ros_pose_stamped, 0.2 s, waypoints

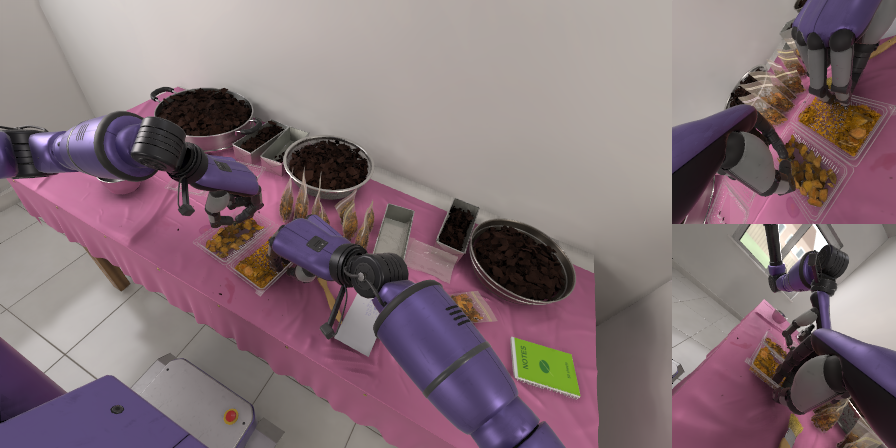R 582 -140 36, 18 34 -92, 12 92 36, 6, tips 26 65 217, 41 96 220, 10 97 219, -18 73 103, -38 72 94. L 622 72 51, -3 17 -99, -90 42 10, 0, tips 28 -67 195, 32 -97 198, 11 -77 116, -18 -72 103, -38 -71 94. Camera 169 -429 779, 62 25 -74, 47 -87 10
right_pose: {position: {x: 0.5821, y: -0.1398, z: 0.0365}, orientation: {x: 0.075, y: 0.978, z: 0.179, w: 0.079}}
right_gripper: {position: 0.0056}
right_thumb: {thumb_x: 0.0261, thumb_y: 0.0651, thumb_z: 0.2173}
right_index: {index_x: 0.0412, index_y: 0.0963, index_z: 0.2199}
right_middle: {middle_x: 0.0104, middle_y: 0.0974, middle_z: 0.2192}
right_ring: {ring_x: -0.0176, ring_y: 0.0731, ring_z: 0.1031}
right_little: {little_x: -0.0376, little_y: 0.0715, little_z: 0.0936}
left_pose: {position: {x: 0.6223, y: 0.0724, z: 0.0513}, orientation: {x: -0.533, y: 0.842, z: 0.079, w: 0.033}}
left_gripper: {position: 0.0000}
left_thumb: {thumb_x: 0.0281, thumb_y: -0.0670, thumb_z: 0.1953}
left_index: {index_x: 0.0323, index_y: -0.0975, index_z: 0.1981}
left_middle: {middle_x: 0.0109, middle_y: -0.0774, middle_z: 0.1162}
left_ring: {ring_x: -0.0178, ring_y: -0.0724, ring_z: 0.1034}
left_little: {little_x: -0.0380, little_y: -0.0708, little_z: 0.0936}

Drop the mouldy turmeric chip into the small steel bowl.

right_pose: {position: {x: 0.5817, y: -0.1396, z: 0.0364}, orientation: {x: 0.074, y: 0.978, z: 0.178, w: 0.080}}
right_gripper: {position: 0.0000}
right_thumb: {thumb_x: 0.0266, thumb_y: 0.0703, thumb_z: 0.2157}
right_index: {index_x: 0.0405, index_y: 0.0928, index_z: 0.2188}
right_middle: {middle_x: 0.0107, middle_y: 0.0966, middle_z: 0.2184}
right_ring: {ring_x: -0.0173, ring_y: 0.0727, ring_z: 0.1034}
right_little: {little_x: -0.0367, little_y: 0.0717, little_z: 0.0938}
left_pose: {position: {x: 0.6202, y: 0.1022, z: 0.0853}, orientation: {x: -0.533, y: 0.842, z: 0.079, w: 0.032}}
left_thumb: {thumb_x: 0.0297, thumb_y: -0.0697, thumb_z: 0.1942}
left_index: {index_x: 0.0337, index_y: -0.0944, index_z: 0.1964}
left_middle: {middle_x: 0.0109, middle_y: -0.0773, middle_z: 0.1163}
left_ring: {ring_x: -0.0182, ring_y: -0.0728, ring_z: 0.1028}
left_little: {little_x: -0.0371, little_y: -0.0707, little_z: 0.0936}
